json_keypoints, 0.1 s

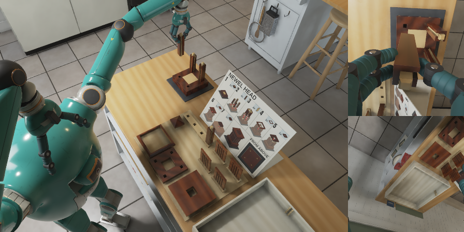R 209 -54 566, 26 0 -96, 0 100 0, 126, tips 0 -75 146, 12 74 147, -12 74 147. L 242 763 318, 0 0 -100, 62 78 0, 19, tips 0 18 145, 12 -17 146, -12 -19 146. Base. Camera 599 -312 1194, -21 56 -80, 94 34 0
{"right": {"points": [177.1, -54.1, 681.5, 208.6, -126.8, 565.5, 208.7, 19.3, 566.0], "thumb": [0.0, -74.9, 145.6], "index": [11.5, 73.6, 146.7], "middle": [-11.5, 73.6, 146.7]}, "left": {"points": [241.9, 763.0, 438.4, 254.6, 778.2, 318.4, 230.2, 747.5, 318.4], "thumb": [0.0, 18.1, 144.7], "index": [11.5, -17.4, 146.3], "middle": [-11.5, -19.0, 146.3]}, "base": [0.0, 0.0, 0.000]}

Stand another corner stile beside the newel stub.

{"right": {"points": [177.3, -54.4, 681.5, 208.8, -127.0, 565.4, 208.9, 19.1, 566.0]}, "left": {"points": [241.9, 763.0, 430.4, 249.8, 772.3, 310.4, 235.0, 753.4, 310.4], "thumb": [0.0, -5.6, 133.7], "index": [11.5, 0.7, 139.3], "middle": [-11.5, 1.5, 138.3]}}
